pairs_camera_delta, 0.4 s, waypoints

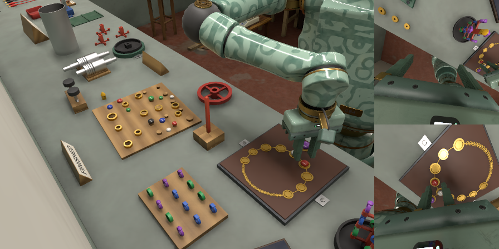R 268 66 706, 8 75 66, -99 16 -6, 25. L 466 52 431, 8 74 66, -82 -33 47, 110. Base. Camera 1450, -8 -75 -66

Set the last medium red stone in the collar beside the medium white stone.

R: position x=-109 y=-102 z=+64 rotation rx=-0.1 ry=-1.2 rz=-1.1 | L: position x=+0 y=-1 z=+0 rotation rx=-0.1 ry=+0.0 rz=+0.0
